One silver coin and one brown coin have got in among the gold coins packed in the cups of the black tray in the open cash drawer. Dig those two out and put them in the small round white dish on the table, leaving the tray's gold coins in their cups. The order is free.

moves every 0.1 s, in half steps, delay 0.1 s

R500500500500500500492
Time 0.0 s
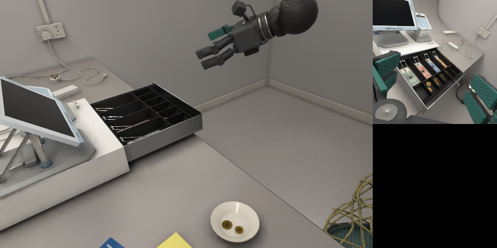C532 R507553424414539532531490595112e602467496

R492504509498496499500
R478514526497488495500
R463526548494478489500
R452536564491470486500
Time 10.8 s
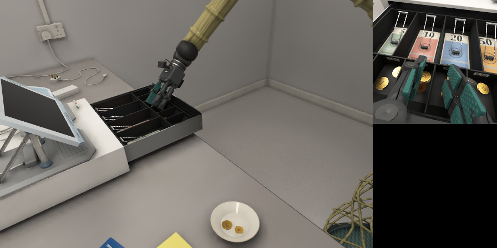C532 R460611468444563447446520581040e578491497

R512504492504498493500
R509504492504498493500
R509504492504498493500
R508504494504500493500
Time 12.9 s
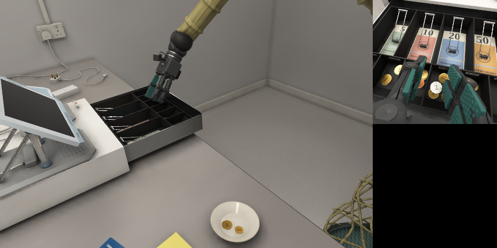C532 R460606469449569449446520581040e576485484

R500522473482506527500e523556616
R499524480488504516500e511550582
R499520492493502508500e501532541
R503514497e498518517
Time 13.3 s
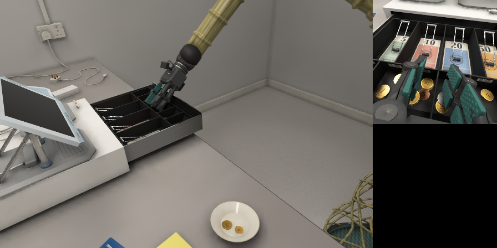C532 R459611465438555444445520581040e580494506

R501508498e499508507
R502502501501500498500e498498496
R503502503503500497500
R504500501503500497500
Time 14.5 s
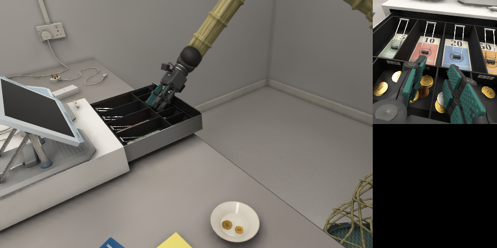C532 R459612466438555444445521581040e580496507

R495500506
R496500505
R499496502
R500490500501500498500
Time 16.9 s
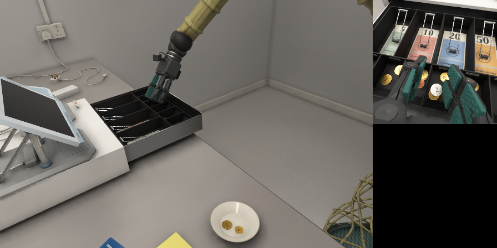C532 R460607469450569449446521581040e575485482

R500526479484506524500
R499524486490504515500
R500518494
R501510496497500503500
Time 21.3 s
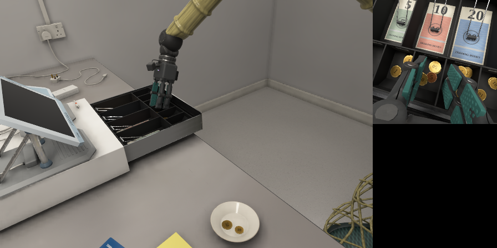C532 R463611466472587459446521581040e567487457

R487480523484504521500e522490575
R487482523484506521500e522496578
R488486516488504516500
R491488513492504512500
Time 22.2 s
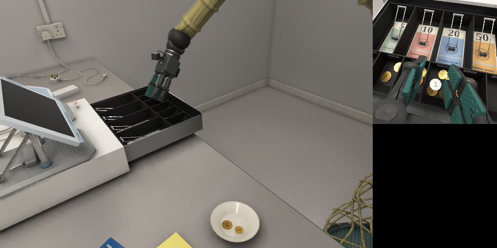C532 R460606472454574451446521581040e574485479

R502500501
hold
hold
hold
R509508492508496488500
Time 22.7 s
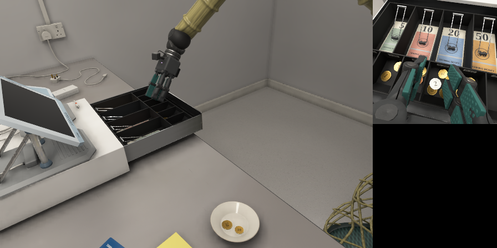C532 R460606472454574451446521581040e574485479

R516514485516494476500
R516518482519494472500
R518520486518494473500
R514520493514496481500
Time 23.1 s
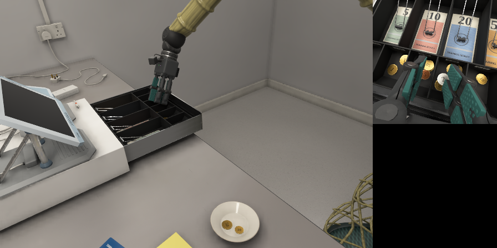C532 R463609469470585458445521581040e570485465

R508520497510496485500
R504516495
R500512497
hold
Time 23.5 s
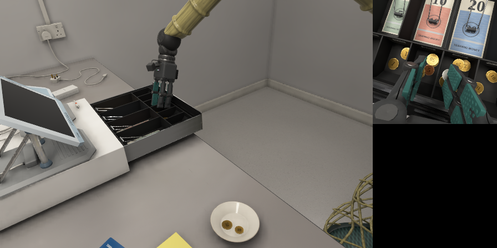C532 R464613468478590462445521581040e566488455

R500502500499500502500
R498500496498502506500
R497498495495504509500
R494498495494504510500
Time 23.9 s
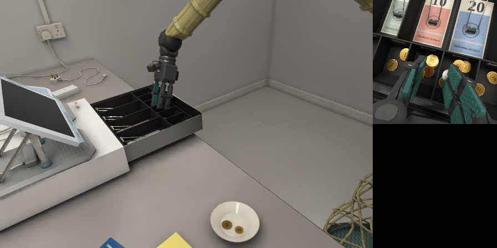C532 R464614468475589461446520581040e566488456

R494498495492502509500
R498500496495500506500
hold
R500492500499500502500
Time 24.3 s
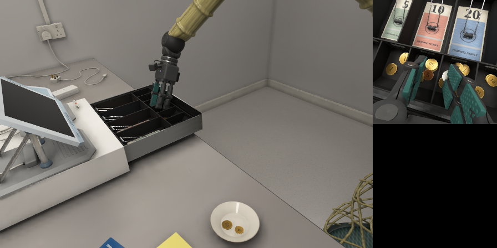C532 R463613467470586458445521581040e568487462

R499484502496502505500
R494476510492504512500
R488474519487504518500
R486476522486504519500
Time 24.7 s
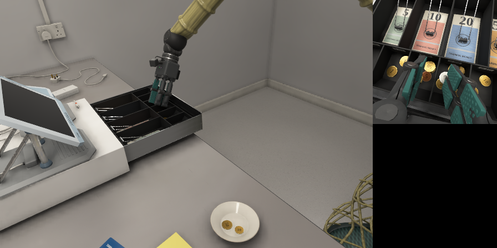C532 R462609469464582455446521581040e570485466

R486480519488504519500
R491488508492504512500
hold
hold
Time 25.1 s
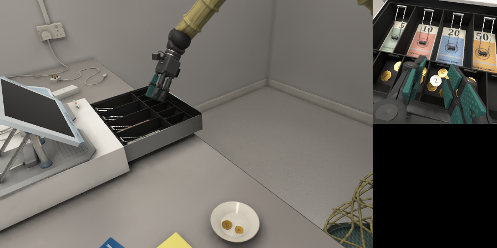C532 R460606472454574450446521581040e574485480

R500498500
hold
hold
R509508489508496491500
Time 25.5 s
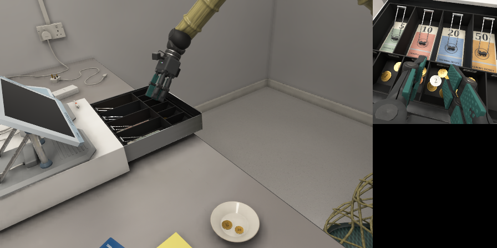C532 R460606472454574450446521581040e575485480

R517516480513494482500
R520518475513496479500
R520520477513496482500
R515522489508496488500
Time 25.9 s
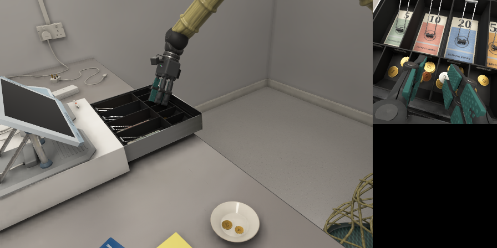C532 R463609469464581455446521581040e571484469

R508520494
R503514497
R501506498
R498502499499502504500
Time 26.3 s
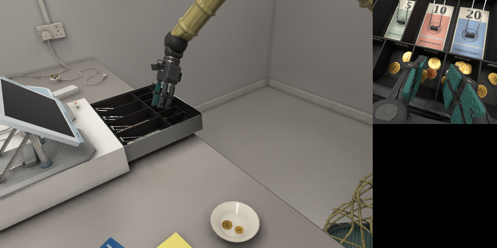C532 R465613467469585457445521581040e569486464

R497500497496502507500
R496498499495502506500
R497500497495502506500
R497500497
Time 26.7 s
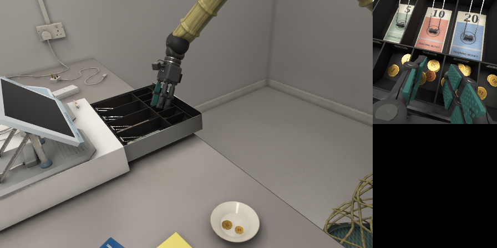C532 R464613467465582455446521581040e570485468

hold
R501492498498500506500
R498484499492502512500
R493484499486506519500e524498569
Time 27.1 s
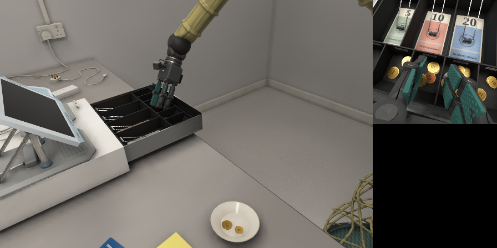C532 R464612466461579454445520581040e572485471

R487490497483506525500e526512595
R490500496487504521500e521518591
R496504499491504513500
R500508497
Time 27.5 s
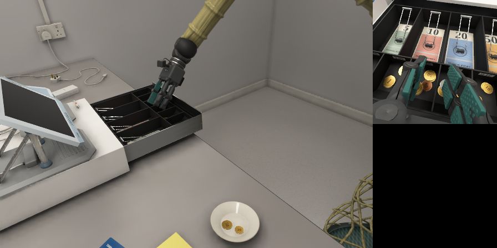C532 R462610466448568448445520581040e576486488

R500508497
R498504499
R502502501
R505502504502498494500
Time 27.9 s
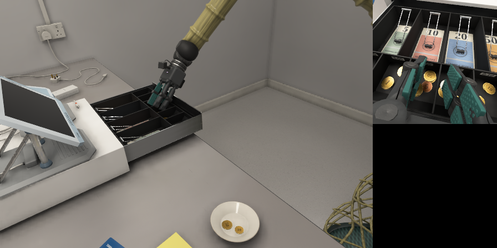C532 R462612466446566448446520581040e577488492

R507502504505498491500
R507502501508498488500
R509502502508496488500
R504500501
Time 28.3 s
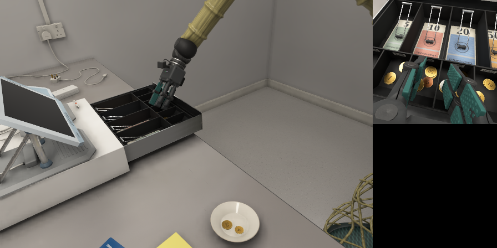C532 R463612466452572449446521581040e575486486

R500498500
R499490502
R497482503
R491476511501500498500
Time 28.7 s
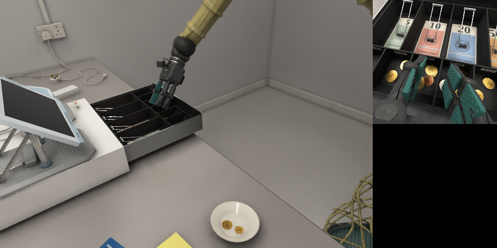C532 R463611467454573450445521581040e575485482

R486478519
R484484521
R487488521
hold
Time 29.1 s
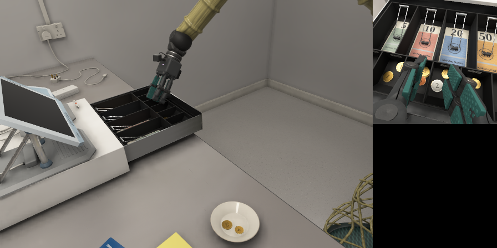C532 R461607470454574450445521581040e575485480

hold
hold
hold
R499486502
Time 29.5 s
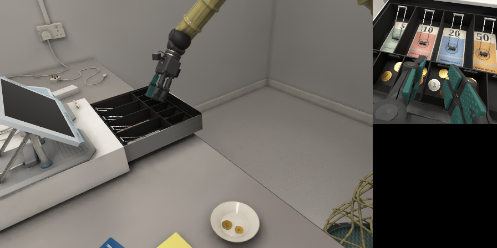C532 R460606472454574450445521581040e575485480

R500472497
R510472477499502504500
R521484455495502509500
R529492443492502512500
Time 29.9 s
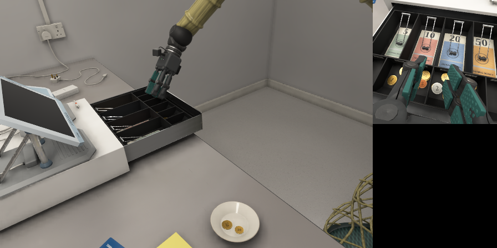C532 R461601468452572450446520581040e577482480

R532496440489504512500
R530502439489504512500e530502563
R528510444492502512500e523516568
R518526465e506526556
